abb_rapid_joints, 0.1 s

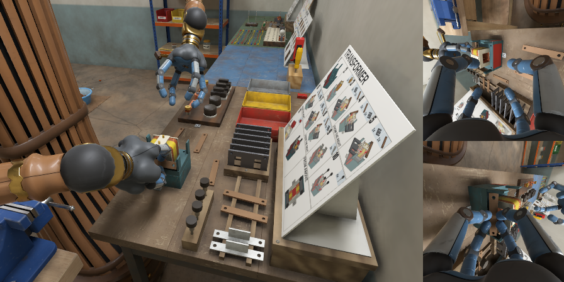R joints 84 53 -114 114 96 -63 -25, 469 -124 96, -9 78 -61, 66 51 55, 19, tips 0 -19 178, 20 2 178, 2 19 178, -20 -3 178. L joints 74 81 -120 134 84 -34 13, 447 103 185, 6 -70 -71, -75 44 -50, 90, tips 0 55 179, 55 0 179, 0 -55 179, -55 0 179. Torso joints 471. Base. Camera 788 -573 542, -27 77 -58, 95 32 0
T_ROB_R: MoveAbsJ [83.6,53.4,-113.6,114.3,95.6,-62.8,-25.1], vmax, fine, tool0;
T_ROB_R: g_MoveTo 18.8;
T_ROB_R: Set_thumb [0.0,-19.0,177.9];
T_ROB_R: Set_index [19.6,2.0,177.7];
T_ROB_R: Set_middle [1.9,19.4,177.6];
T_ROB_R: Set_ring [-19.5,-2.7,178.4];
T_ROB_L: MoveAbsJ [73.7,80.8,-120.4,134.5,84.0,-34.3,12.9], vmax, fine, tool0;
T_ROB_L: g_MoveTo 89.9;
T_ROB_L: Set_thumb [0.0,54.7,178.7];
T_ROB_L: Set_index [55.2,0.4,178.7];
T_ROB_L: Set_middle [0.1,-54.9,178.5];
T_ROB_L: Set_ring [-54.7,-0.4,178.7];
Set_torso [470.6];
Set_base [0.0,0.0,0.0];

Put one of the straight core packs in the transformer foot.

T_ROB_R: MoveAbsJ [83.7,53.2,-113.9,113.9,95.3,-62.7,-25.4], vmax, fine, tool0;
T_ROB_R: g_MoveTo 4.0;
T_ROB_R: Set_thumb [0.0,-18.0,176.9];
T_ROB_R: Set_index [16.6,0.0,175.7];
T_ROB_R: Set_middle [-0.1,17.4,175.6];
T_ROB_R: Set_ring [-16.5,0.3,175.4];
T_ROB_L: MoveAbsJ [73.7,80.8,-120.5,134.5,84.0,-34.3,12.8], vmax, fine, tool0;
T_ROB_L: g_MoveTo 90.0;
T_ROB_L: Set_thumb [0.0,53.8,178.9];
T_ROB_L: Set_index [55.0,0.4,178.7];
T_ROB_L: Set_middle [0.1,-54.7,178.5];
T_ROB_L: Set_ring [-54.4,-0.5,178.6];
Set_base [0.1,0.0,0.0];
